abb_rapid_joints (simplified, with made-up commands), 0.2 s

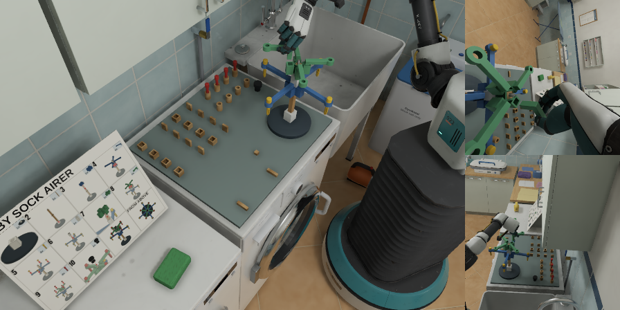R joints 20 134 103 156 -50 -77, 466 -396 1189, 50 -21 -84, 39 92 0, 10, tips 15 35 124, 24 60 125, 6 59 125, -10 43 56, -22 42 51. Torso joints 232. Base. Camera 960 450 1901, -23 -57 -79, -93 37 0
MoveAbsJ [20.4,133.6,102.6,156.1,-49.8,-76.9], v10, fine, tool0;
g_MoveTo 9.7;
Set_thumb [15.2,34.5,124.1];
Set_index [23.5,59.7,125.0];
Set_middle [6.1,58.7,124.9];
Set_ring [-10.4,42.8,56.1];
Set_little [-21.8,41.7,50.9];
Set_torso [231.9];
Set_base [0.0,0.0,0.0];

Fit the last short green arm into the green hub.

MoveAbsJ [20.2,132.4,102.3,158.9,-51.2,-82.5], v60, fine, tool0;
g_MoveTo 0.0;
Set_thumb [14.8,44.7,121.1];
Set_index [22.9,56.0,123.9];
Set_middle [5.5,52.2,122.2];
Set_ring [-10.6,43.0,56.1];
Set_little [-21.4,41.7,50.8];
Set_base [-0.1,-0.1,0.0];
